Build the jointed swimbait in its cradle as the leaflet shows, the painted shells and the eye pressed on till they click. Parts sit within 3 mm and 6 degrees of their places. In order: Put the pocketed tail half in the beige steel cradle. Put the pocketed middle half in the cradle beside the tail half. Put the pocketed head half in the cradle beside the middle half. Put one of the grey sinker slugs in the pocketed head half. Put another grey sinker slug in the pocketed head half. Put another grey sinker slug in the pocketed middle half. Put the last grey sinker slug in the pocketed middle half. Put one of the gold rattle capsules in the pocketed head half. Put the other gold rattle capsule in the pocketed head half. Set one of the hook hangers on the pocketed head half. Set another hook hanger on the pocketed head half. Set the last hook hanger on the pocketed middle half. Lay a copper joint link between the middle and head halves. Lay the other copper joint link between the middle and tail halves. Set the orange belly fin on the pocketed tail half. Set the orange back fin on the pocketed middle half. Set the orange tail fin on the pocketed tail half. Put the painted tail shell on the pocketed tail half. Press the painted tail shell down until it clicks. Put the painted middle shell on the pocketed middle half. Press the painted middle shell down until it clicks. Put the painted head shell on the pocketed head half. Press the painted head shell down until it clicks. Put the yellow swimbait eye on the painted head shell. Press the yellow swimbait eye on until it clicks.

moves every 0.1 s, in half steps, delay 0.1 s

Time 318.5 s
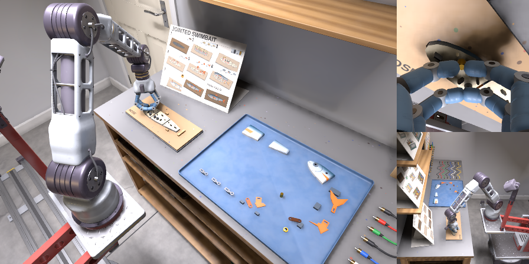C546 R426692478499597475600500499004t519489631i518509631m482506630r482494630e409568425

hold
R500498500i500492496
Rt500503499i500496499m500497499r500503499
R500496500t500499500i500499500m500500501r500500501
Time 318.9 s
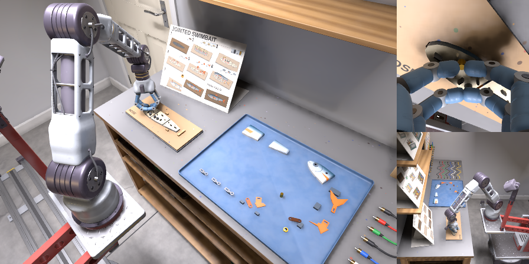C546 R426692478499597475600500499004t519489630i518509631m482506630r482494630e409568425

R500494500i500501500m500501500r500499500
R500490500
R500484500t500498500i500503500m500502499r500498499
R501470499499500499500t500495500i500505500m500507500r500493500
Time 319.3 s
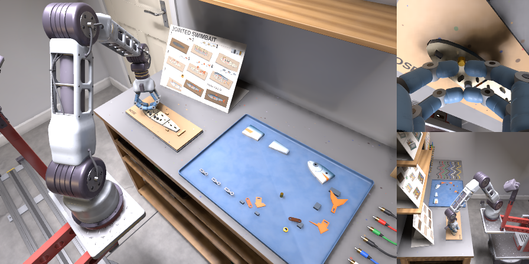C546 R426691478499597475600500499005t519488631i518510631m482508630r482493630e409568424

R509458492t500494500i500506499m500508500r500491500
R532454467t500497500m500507501
R559458443
R578476425500498500500
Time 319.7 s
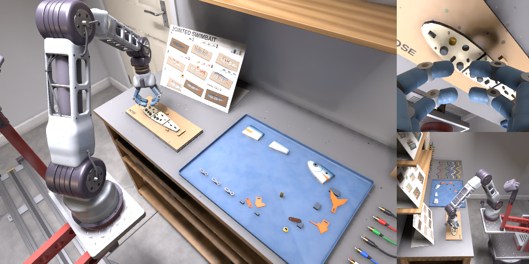C546 R431682473500597475600500499016t519483631i518516630m482515630r482485630e409564419

R588492416
R592498411500498500500
R594498410
R594500410499498499500
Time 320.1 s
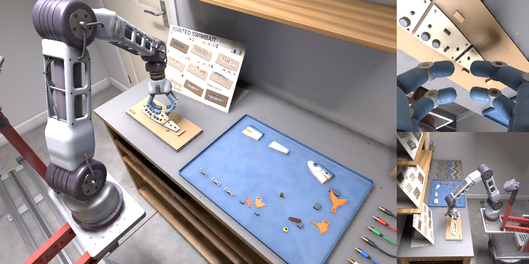C546 R448679458500597476600500501017t519483631i518516630m482516631r482484630e415559407

R594500410499498499500
R592498411
R592500411499498499500
R591500410499496499500
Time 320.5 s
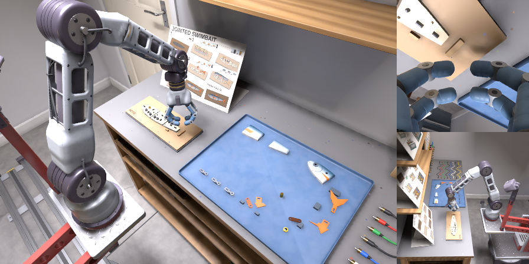C546 R470679436500597476600500502017t519484631i518516630m482516631r482484630e422557398

R594500410
R594498410500498497500
R594500410
R592500411499498499500
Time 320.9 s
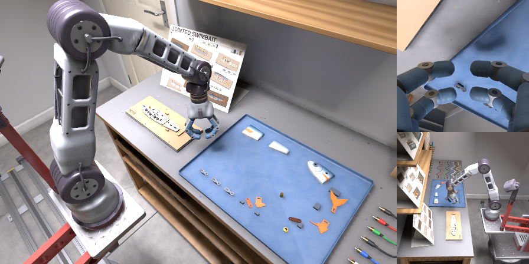C546 R488679419501597476600500503017t519484631i518516630m482516631r482484630e429557390

R594500413499496499500
R595498412
R595500412499498499500
R594500410499498499500
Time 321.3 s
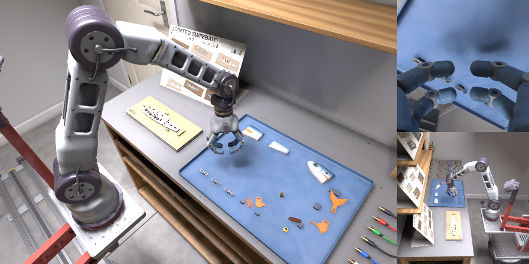C546 R510679397501597476600500505017t519484631i518516630m482516631r482484630e439560384

R594500410499498499500
R594500413499498499500
R594500413499498499500
R591498413499498499500
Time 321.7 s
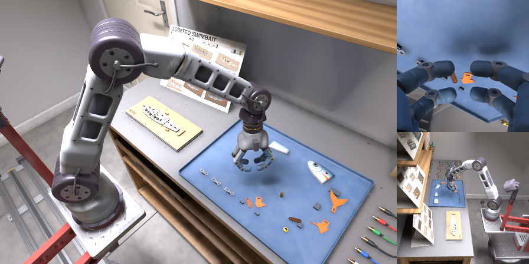C546 R530679378502597476600500506017t519484631i518516630m482516631r482484630e451565378

R588502416
R573518429499498499500
R554534447
R532540470
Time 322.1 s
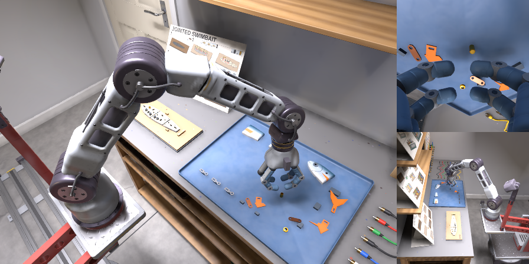C546 R546680362502597476600500507017t519484631i518516630m482516631r482484630e463573370

R513538488
R501524499
hold
hold
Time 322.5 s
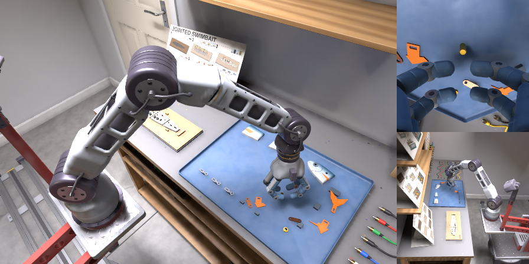C546 R550688358502597475600500508017t519484631i518516630m482516631r482484630e468578369

R500500500
R500504500
R501518501501498501500
R503534503
R503538503
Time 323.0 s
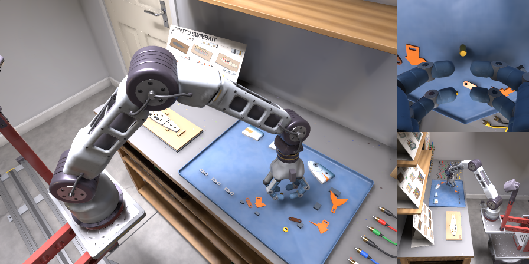C546 R550688358503597476600499508017t519484631i518516630m482516631r482484630e469578369

R501530501
R500518500
hold
hold
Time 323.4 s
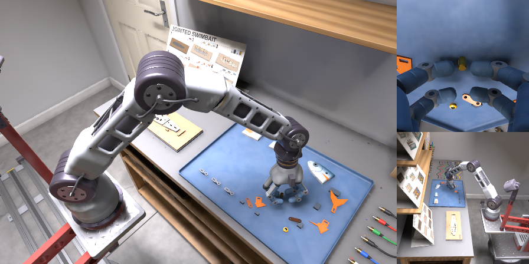C546 R551696359502597476600500509017t519484631i518516630m482516631r482484630e472581369

hold
Rt499504500i500497500m500496500r500503500
Rt499505500i500495500m500495500r500505500
Rt500505500m500495500
Rt500504500i500495500m500495500r500505500
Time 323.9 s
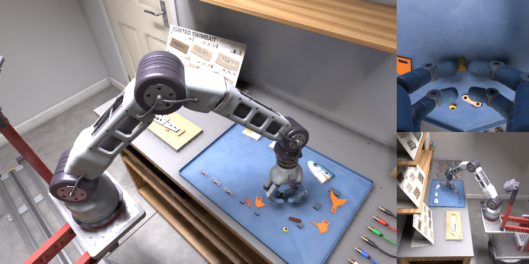C546 R551696359502597476600500509011t518487631i518514630m482514631r482486630e472581369

Rt500503500i500495500m500495500r500505500
Rt500498500i500500501m500495500r500505500
Ri500501500m500495500r500505501
Rt500501499i500498499m500499499r500501500
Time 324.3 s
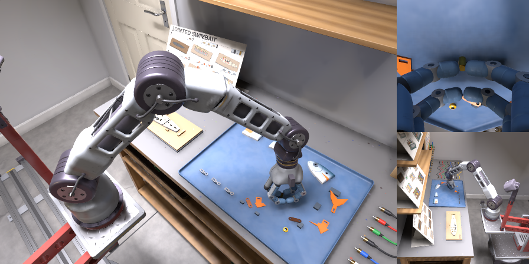C546 R551696359502597476600500509006t518489631i518511631m482508631r482492630e472581369

Rt500504498i500495497m500497497r500503497
Rt500506497i500492496m500494495r500505495
Rt500504498i500494497m500495497r500504497
hold
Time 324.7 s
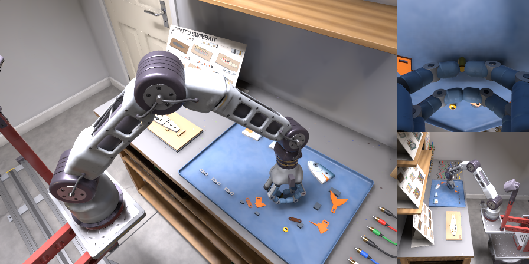C546 R551696359502597476600500509004t518489630i518510630m482506629r482494629e472581369

Rt500504498i500493497m500495498r500504498
Rt500505497i500492496m500494497r500505497
Rt500506497i500491496m500493496r500506497
R500490500
R500470500
R491444508
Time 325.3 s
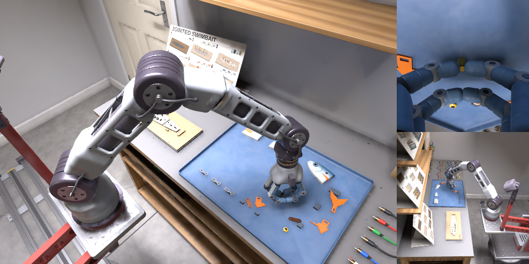C546 R551695359502597476600500509004t518490631i518510631m482505629r482494629e471581369

R477426522500498500500
R454432545500496500500
R428462570501494501500
R413488586501494501500
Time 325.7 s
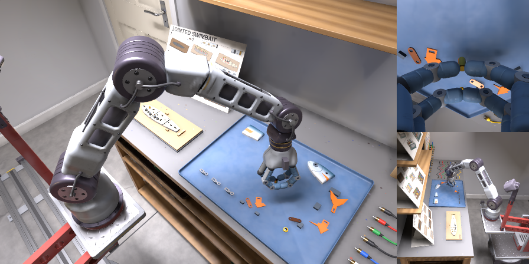C546 R546681364503597476599500510004t518490631i518510631m482505629r482494629e463573371

R408498589501494501500
R408500589501492501500
R410498589503492500500
R410500589503494500500
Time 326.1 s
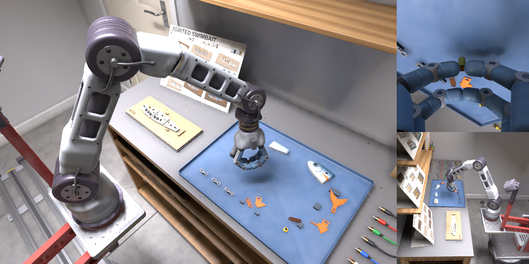C546 R524680385504597477599500516004t518490631i518510631m482505629r482494629e449564378

R409500590501494501500
R409500590501494501500
R409500590501494501500
R409500590503492503500
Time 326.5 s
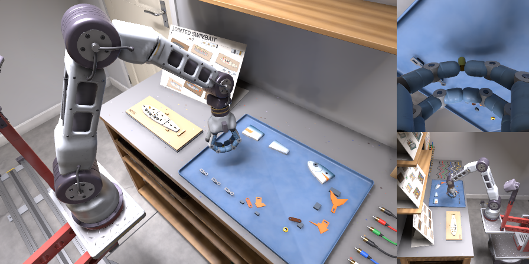C546 R504680404506597478598499521004t518490631i518510631m482505629r482494629e437559385

R409500590503492503500
R410498589501494501500
R409500590503494500500
R409500590504494502500
